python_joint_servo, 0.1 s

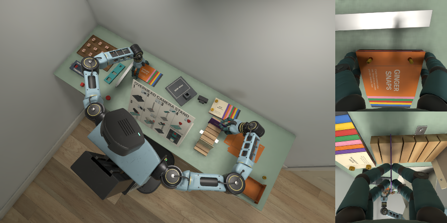R joints 81 62 -88 75 -57 82 2, 503 -296 871, -10 57 -81, -99 -12 4, 0, tips 19 -8 131, 19 8 132, -19 9 131, -19 -10 131. L joints 88 61 -110 79 -87 70 24, 504 408 772, -2 2 -100, 99 10 -2, 112, tips 19 69 129, 19 -72 128, -19 -71 128, -19 70 129. Torso joints 629. Base. Camera 96 -219 2009, 22 20 -95, 64 -77 -2
right.servo_j([1.407, 1.074, -1.541, 1.303, -0.992, 1.433, 0.040])
right.gripper.move(0.000)
right.move_thumb(0.019, -0.008, 0.131)
right.move_index(0.019, 0.008, 0.132)
right.move_middle(-0.019, 0.009, 0.131)
right.move_ring(-0.019, -0.010, 0.131)
left.servo_j([1.543, 1.059, -1.923, 1.376, -1.526, 1.222, 0.413])
left.gripper.move(0.112)
left.move_thumb(0.019, 0.069, 0.129)
left.move_index(0.019, -0.072, 0.128)
left.move_middle(-0.019, -0.071, 0.128)
left.move_ring(-0.019, 0.070, 0.129)
torso.move(0.629)
base.move(0.000, 0.000, 0.000)

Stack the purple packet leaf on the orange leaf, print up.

right.servo_j([1.409, 1.074, -1.540, 1.303, -0.993, 1.436, 0.042])
right.move_thumb(0.019, -0.007, 0.130)
right.move_index(0.019, 0.006, 0.131)
right.move_middle(-0.019, 0.006, 0.130)
right.move_ring(-0.019, -0.006, 0.131)
left.servo_j([1.549, 1.062, -1.921, 1.378, -1.525, 1.232, 0.413])
left.move_thumb(0.019, 0.079, 0.124)
left.move_index(0.019, -0.079, 0.123)
left.move_middle(-0.019, -0.080, 0.123)
left.move_ring(-0.019, 0.080, 0.123)
